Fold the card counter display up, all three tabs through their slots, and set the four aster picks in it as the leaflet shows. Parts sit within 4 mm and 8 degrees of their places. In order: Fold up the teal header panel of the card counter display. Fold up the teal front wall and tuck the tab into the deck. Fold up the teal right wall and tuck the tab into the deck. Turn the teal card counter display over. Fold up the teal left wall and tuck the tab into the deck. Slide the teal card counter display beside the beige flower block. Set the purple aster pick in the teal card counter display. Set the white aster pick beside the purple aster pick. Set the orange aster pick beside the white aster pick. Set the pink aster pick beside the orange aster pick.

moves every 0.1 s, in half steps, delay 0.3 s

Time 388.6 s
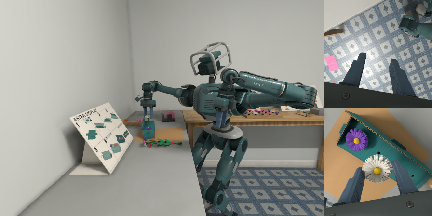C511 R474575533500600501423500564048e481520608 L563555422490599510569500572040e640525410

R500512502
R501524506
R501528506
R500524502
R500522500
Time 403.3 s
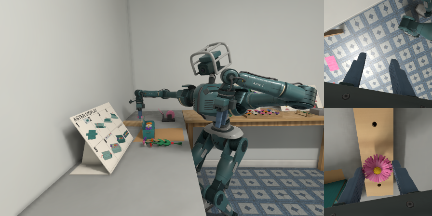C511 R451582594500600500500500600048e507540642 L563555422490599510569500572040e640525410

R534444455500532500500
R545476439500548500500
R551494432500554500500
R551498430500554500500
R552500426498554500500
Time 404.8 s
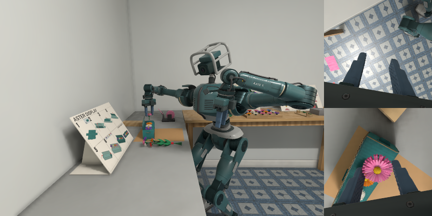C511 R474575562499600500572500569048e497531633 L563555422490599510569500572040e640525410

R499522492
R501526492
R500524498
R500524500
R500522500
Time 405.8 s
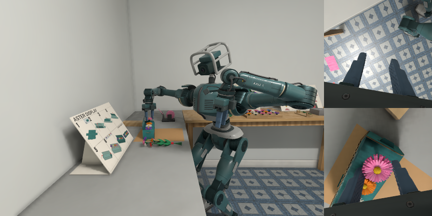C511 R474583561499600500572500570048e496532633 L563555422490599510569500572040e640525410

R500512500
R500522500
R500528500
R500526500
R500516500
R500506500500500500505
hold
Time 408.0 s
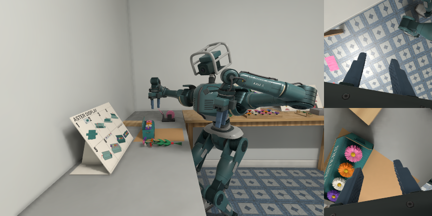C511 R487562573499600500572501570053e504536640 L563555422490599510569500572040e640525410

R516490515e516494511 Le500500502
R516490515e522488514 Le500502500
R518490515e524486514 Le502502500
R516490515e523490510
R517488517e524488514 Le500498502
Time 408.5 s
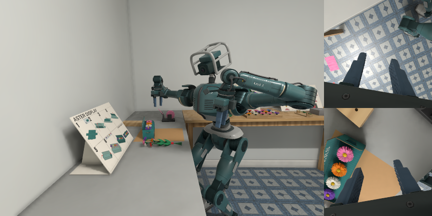C511 R492559578500600500572500570053e509538643 L563555422490599510569500572040e640525410

R533476530e549480523
R549466545e576468532
R538472535e563476525
R516490515e527490509
hold
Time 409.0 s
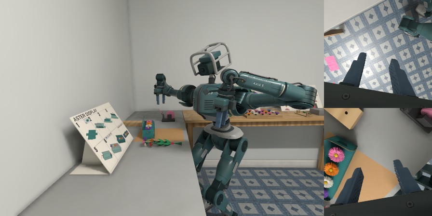C511 R499554584500600500572500570053e517534647 L563555422490599510569500572040e640525410

hold
hold
hold
hold
hold
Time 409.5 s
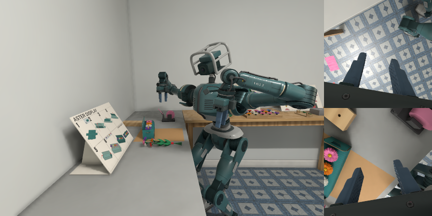C511 R502552587500600500572500570053e525531650 L563555422490599510569500572040e640524410

hold
hold
hold
hold
hold
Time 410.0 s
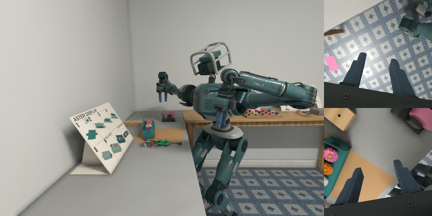C511 R502552587500600500572500570053e525531650 L563555422490599510569500572040e640525410

done
